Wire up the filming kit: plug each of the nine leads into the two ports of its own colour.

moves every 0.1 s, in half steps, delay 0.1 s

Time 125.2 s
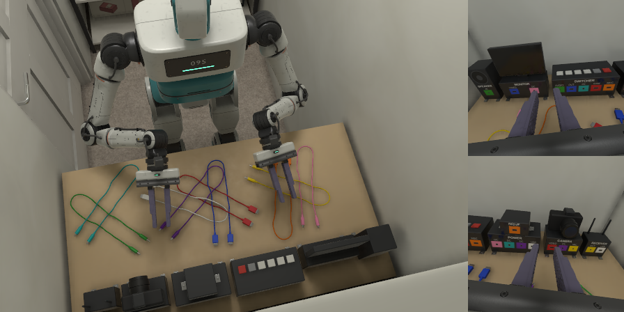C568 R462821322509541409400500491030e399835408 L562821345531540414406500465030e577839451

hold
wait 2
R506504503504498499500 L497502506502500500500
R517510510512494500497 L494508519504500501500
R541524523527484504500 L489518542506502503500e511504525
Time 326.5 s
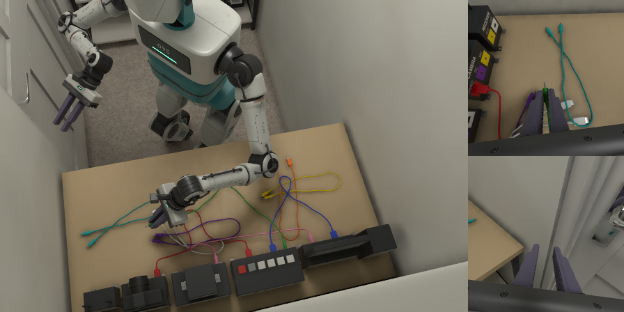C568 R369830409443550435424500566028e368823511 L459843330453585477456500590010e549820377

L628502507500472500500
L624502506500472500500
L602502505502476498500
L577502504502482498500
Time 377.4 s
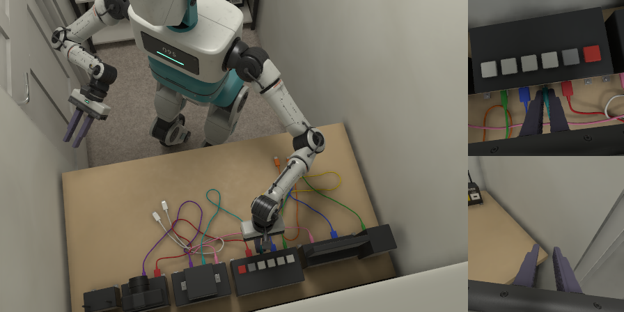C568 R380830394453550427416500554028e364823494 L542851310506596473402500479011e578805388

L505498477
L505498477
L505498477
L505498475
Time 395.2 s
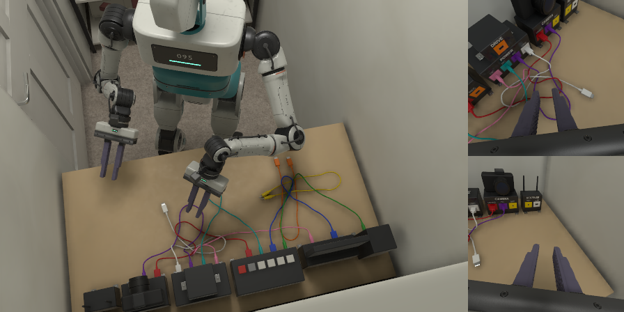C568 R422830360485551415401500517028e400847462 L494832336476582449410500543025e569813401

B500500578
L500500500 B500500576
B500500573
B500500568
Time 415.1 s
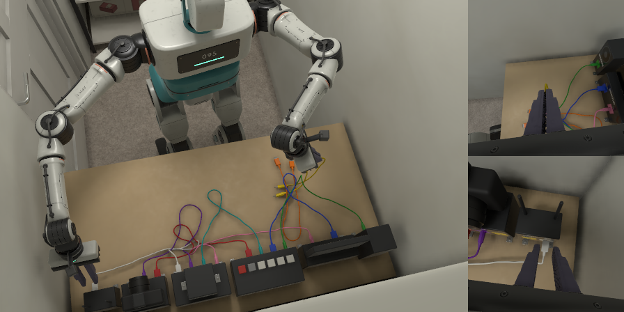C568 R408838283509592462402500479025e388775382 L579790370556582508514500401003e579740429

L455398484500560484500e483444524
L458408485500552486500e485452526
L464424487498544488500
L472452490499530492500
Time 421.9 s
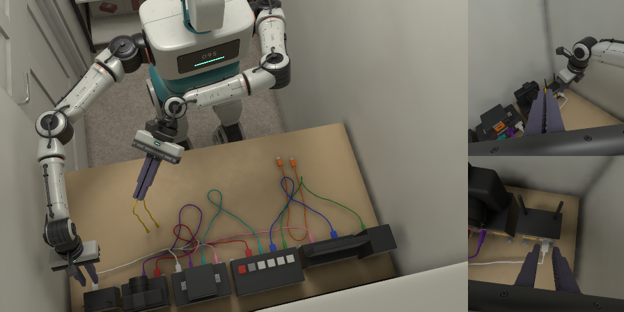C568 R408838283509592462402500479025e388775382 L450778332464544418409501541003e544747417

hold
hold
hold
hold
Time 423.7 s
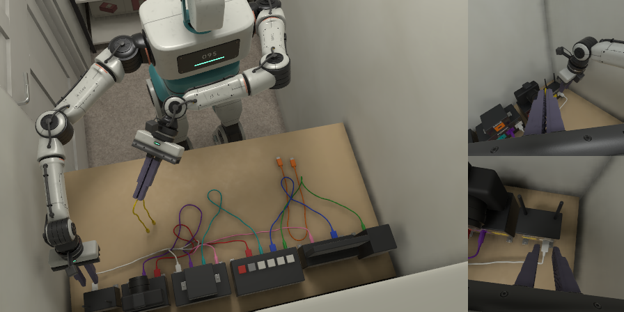C568 R408838283509592462402500479025e388775382 L450778332464544417408500540003e544747417

L525526521506486499500
L541542533512478496500
L552556543516470496500
L559564549520466495500e494492503
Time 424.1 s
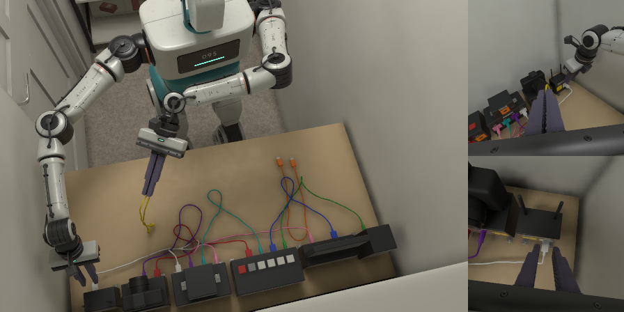C568 R408838283509592462402500479025e388775382 L458786339478550416403499526003e545747417

L561568552520464495500
L562568554520464497500e495514495
L562570556520464499500
L562572556522462499500
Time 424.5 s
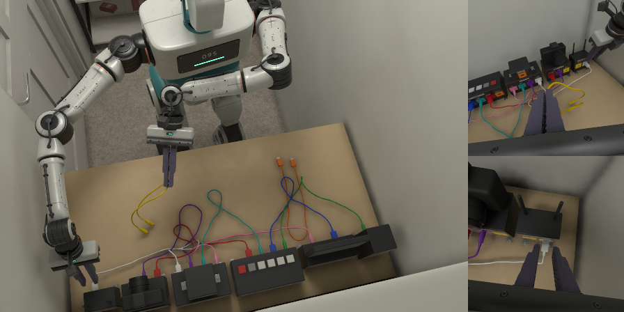C568 R408838283509592462402500479025e388775382 L471801351500562422400499499003e545748417

L562574556524464501500
L562578558525466503500
L564580556525466505500
L564584556527466506500e527536492
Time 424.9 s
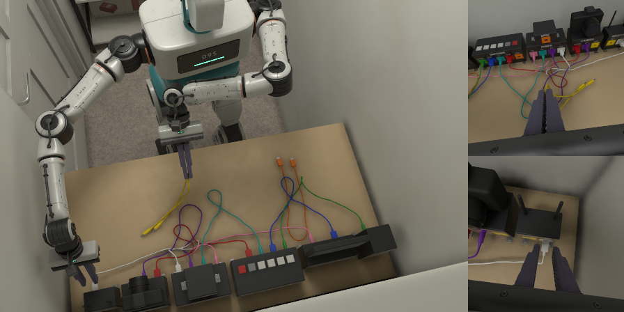C568 R408838283509592462402500479025e388775382 L485818363517575436404499473003e547755415

L562586556528468510500e538536495
L560584557528468510500
L558582555526470511500
L556580553524472513500
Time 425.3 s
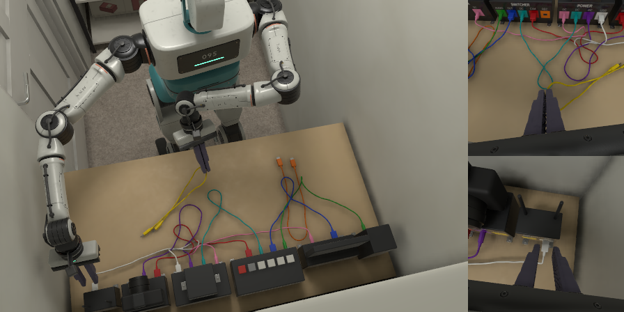C568 R408838283509592462402500479025e388775382 L498836376524587457413499450003e556765414

L551578548522476515500
L544578543522478515500
L537574537522482513500
L532566530518486514500
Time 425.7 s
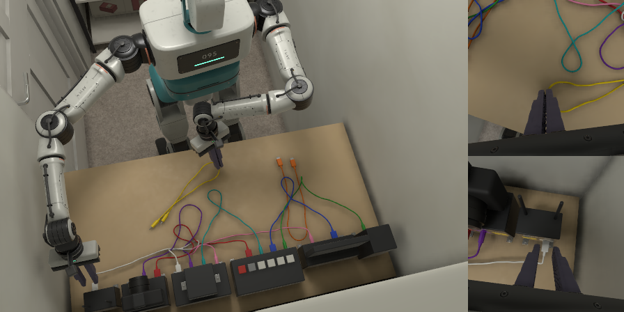C568 R408838283509592462402500479025e388775382 L508853386519595476423500436003e568776416

L521544519511490511500
L511524511507494505500
hold
L502504502
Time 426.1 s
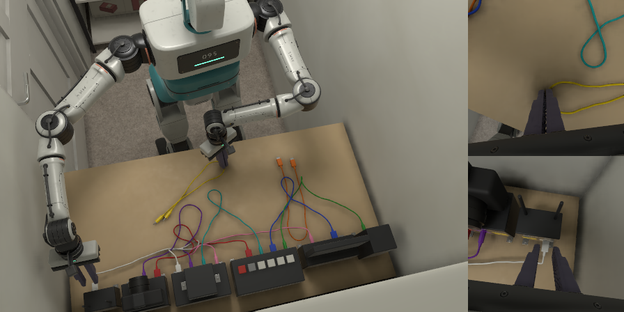C568 R408838283509592462402500479025e388775382 L511859388515597483426499432003e573781418

hold
hold
L500500500500500500500
hold
hold
hold
L500500500
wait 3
L500500500500500500515
hold
hold
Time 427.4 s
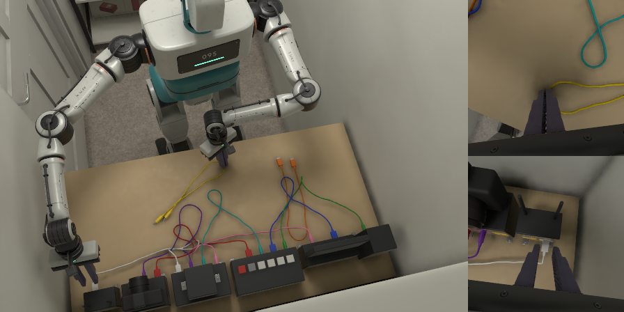C568 R408838283509592462402500479025e388775382 L511859388515597483426499432003e573781418

hold
hold
hold
R500498500 L500498500
R498490502 L500490502
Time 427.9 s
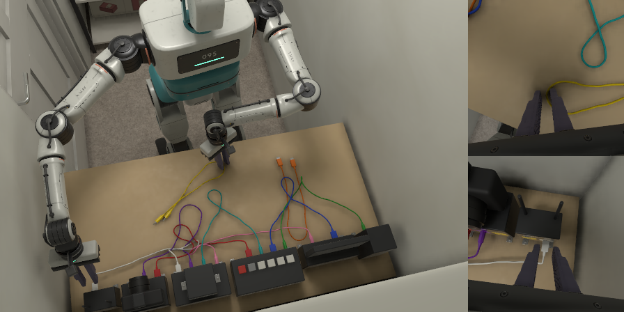C568 R408838283509592462402500479025e388775382 L511859388515597483426499432018e573781418

R499476506 L499476504
R500456514500502500500 L493448509
R507446523500506500500 L489430511
R523462537502514500500 L493442509
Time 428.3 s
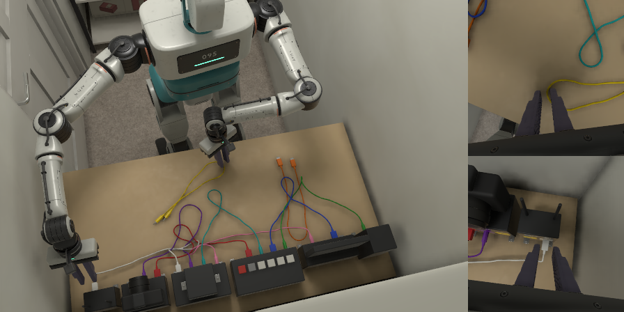C568 R408831285508592461402500480025e385772384 L510851390515597482426499432018e573776418

R541486551502526502500 L497466504
R559510567504538501500 L498486500
R573522577504544499497 L498496500
R578528582506548499500e507494495
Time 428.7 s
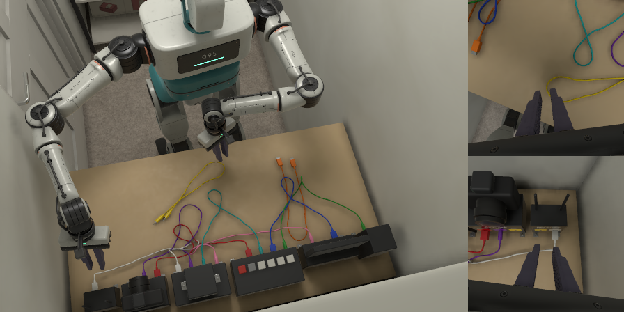C568 R419829297499592462400500502025e381771387 L509845391515597482426499432018e573774418

R580530586506550497500
R582528586506550497500
R582530586506548497500
R582528586506548497500
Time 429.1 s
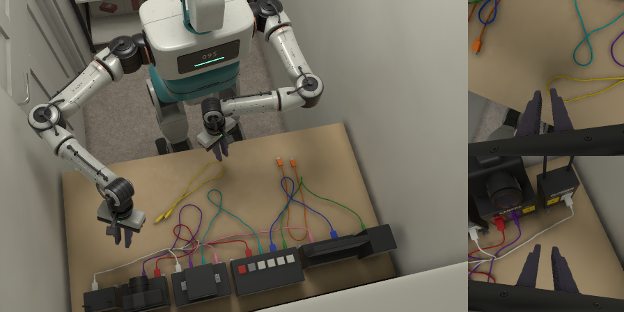C568 R436835316486594467408500538022e387771383 L509845391515597483426499432018e573774418

R578526584506548497500
R568524574504542497500e552506469
R556520559504534497500e545502476
R536512540504522497497
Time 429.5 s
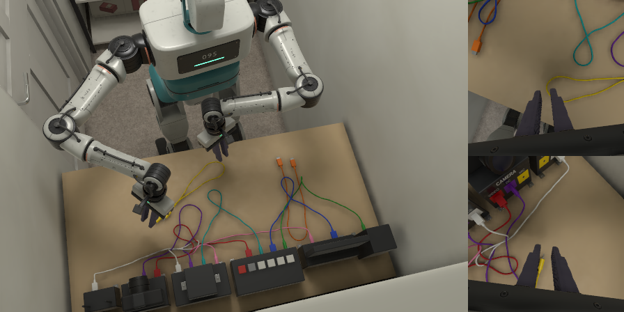C568 R452841333478594475425500566022e398773376 L509844391515597483426499432018e573774418

R517506520502512498500
R507502507
hold
hold
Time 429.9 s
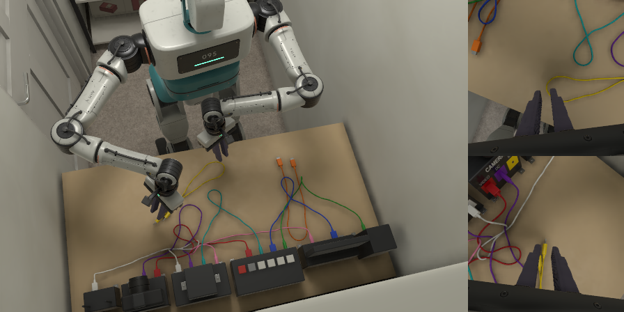C568 R455842337477595478430500572019e399773376 L509845391515597483426499432018e573774418

R500500498
hold
hold
hold
R493504493500498500500
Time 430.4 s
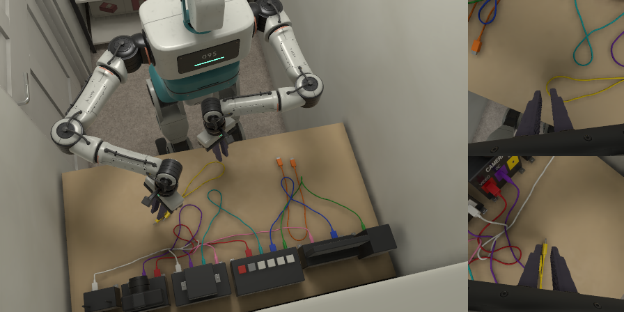C568 R455842337477595478430500572019e399773376 L509845391515597483426499432018e573774418

R486512488
R486530488500498498500
R491546491
R495558495500498500500
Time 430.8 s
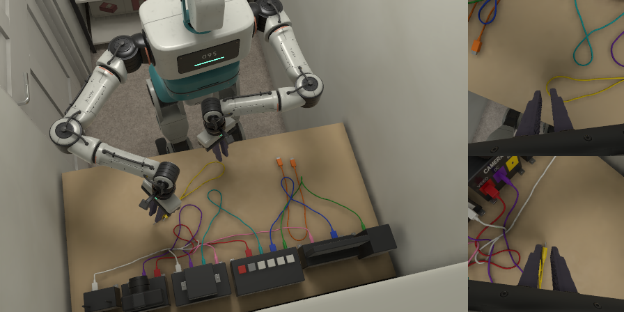C568 R453847335478595478429500571019e398776376 L509845391515597483426499432018e573774418

R500560498
R502548500
R502532502
R503516504
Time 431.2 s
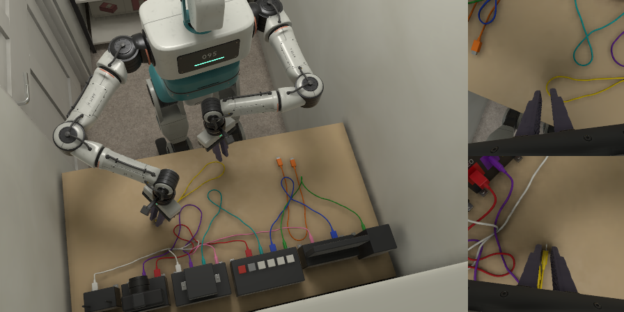C568 R453858334478595478429500570019e399780376 L509845391515597483426499432018e573774418

R504506503
R509500509e504494497
R511500511
R509498509
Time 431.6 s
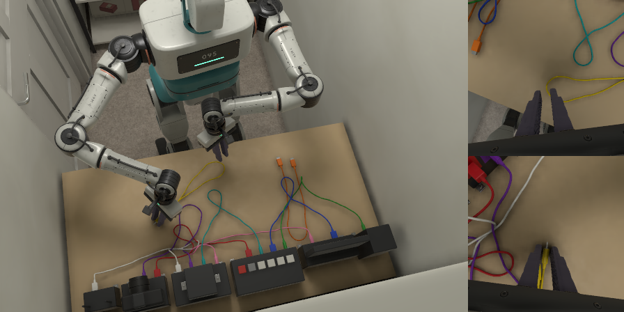C568 R454859336478595478429500570019e400780376 L509845391515597483426499432018e573774418

R505500507
hold
hold
hold
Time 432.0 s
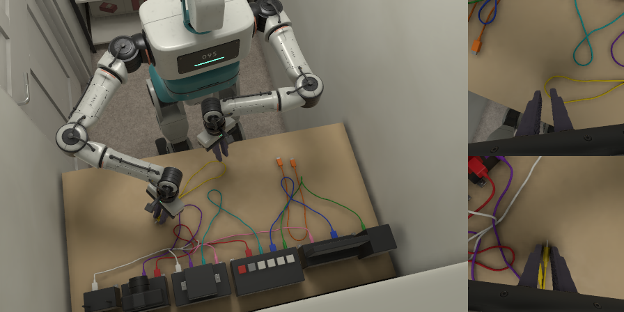C568 R455859337478595478429500570019e400780376 L509845391515597483426499432018e573774418

R502500502
R504500503
R505500505
R505500505
hold
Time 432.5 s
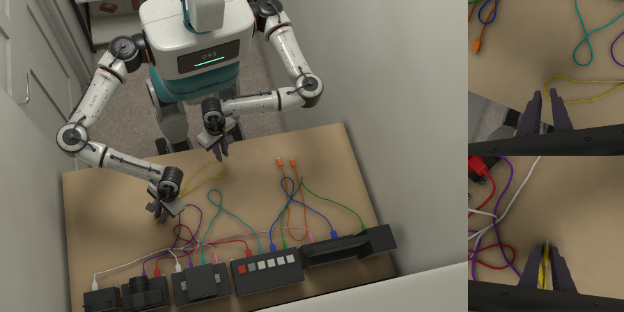C568 R456859338478595478429500570019e401780375 L509845391515597483426499432018e573774418

hold
R500500500500500500481
hold
hold
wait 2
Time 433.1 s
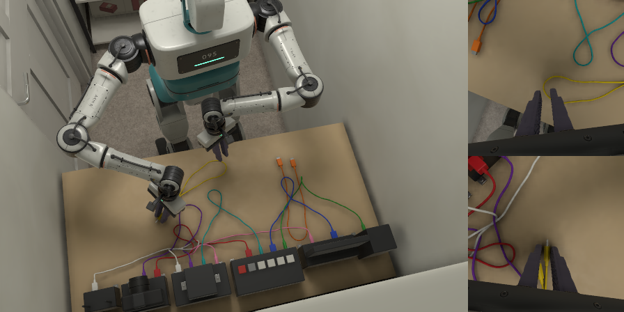C568 R456859338478595478429500570011e401780375 L509845391515597483426499432018e573774418

hold
hold
hold
R502490502
R503478504
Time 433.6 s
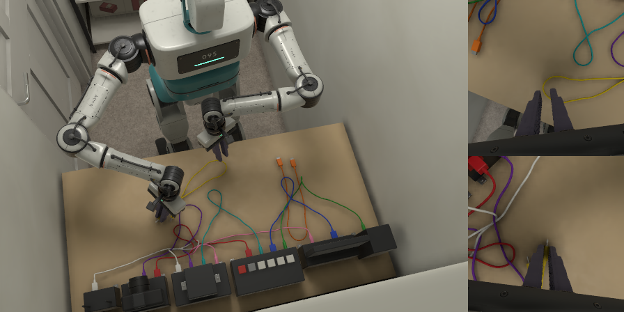C568 R456859338478595478429500570011e401780375 L509845391515597483426499432018e573774418

R505454505
R505434505500498500500
R493438491500490500500
R474456473500478502500
